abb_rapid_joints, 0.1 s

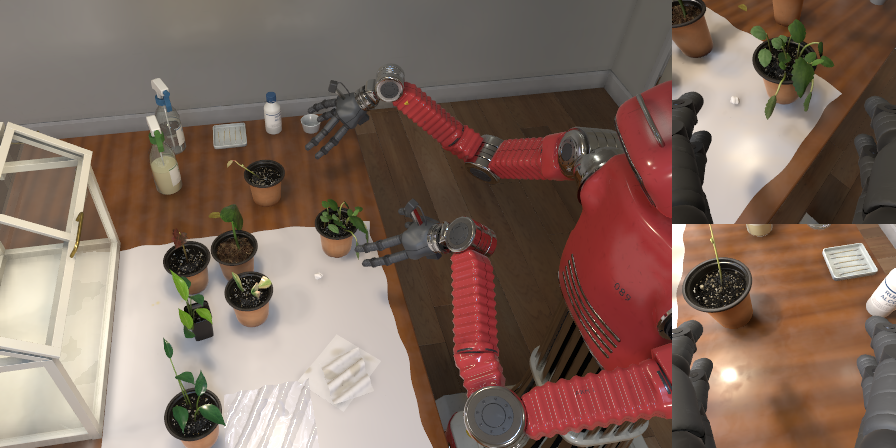R joints 20 45 30 98 -135 79 -97, 561 -642 146, 76 -13 -64, -17 -98 0, 126, tips 19 -74 147, 18 74 147, -18 74 147, -18 -74 147. L joints 73 -1 -78 108 -153 72 -39, 461 -254 149, 51 -64 -58, -78 -63 0, 126, tips 18 74 147, 18 -74 147, -18 -74 147, -18 74 147. Torso joints 325. Camera 719 616 1158, -11 -67 -73, -99 16 0
T_ROB_R: MoveAbsJ [20.5,44.8,30.3,97.8,-134.5,79.0,-97.5], vmax, fine, tool0;
T_ROB_R: g_MoveTo 126.1;
T_ROB_R: Set_thumb [18.5,-73.9,146.8];
T_ROB_R: Set_index [18.4,74.2,147.0];
T_ROB_R: Set_middle [-18.4,74.0,146.7];
T_ROB_R: Set_ring [-18.4,-74.3,146.9];
T_ROB_L: MoveAbsJ [72.8,-0.5,-78.4,107.7,-153.4,71.8,-38.6], vmax, fine, tool0;
T_ROB_L: g_MoveTo 126.1;
T_ROB_L: Set_thumb [18.4,73.8,147.0];
T_ROB_L: Set_index [18.4,-73.8,147.0];
T_ROB_L: Set_middle [-18.4,-73.6,146.8];
T_ROB_L: Set_ring [-18.4,73.7,146.9];
Set_torso [325.2];

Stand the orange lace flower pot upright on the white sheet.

T_ROB_R: Set_thumb [18.5,-73.0,147.4];
T_ROB_R: Set_index [18.4,74.1,147.0];
T_ROB_R: Set_middle [-18.4,73.9,146.8];
T_ROB_R: Set_ring [-18.4,-74.2,146.9];
T_ROB_L: MoveAbsJ [73.0,-0.6,-78.2,107.8,-153.1,72.2,-38.6], vmax, fine, tool0;
T_ROB_L: Set_thumb [18.4,73.3,147.1];
T_ROB_L: Set_index [18.4,-72.9,147.2];
T_ROB_L: Set_middle [-18.4,-74.5,146.9];
T_ROB_L: Set_ring [-18.4,72.7,147.1];
